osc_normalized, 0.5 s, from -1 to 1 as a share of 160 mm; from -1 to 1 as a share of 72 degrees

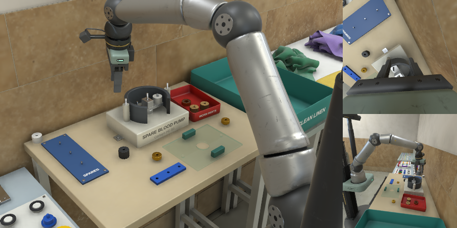R 681 -26 157, 14 1 -99, 88 -46 13, 50. Camera -239 576 710, 64 -57 -52, -66 -75 1

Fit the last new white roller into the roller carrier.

[0.280, 0.692, -0.023, 0.088, -0.102, -0.360, 0.10]
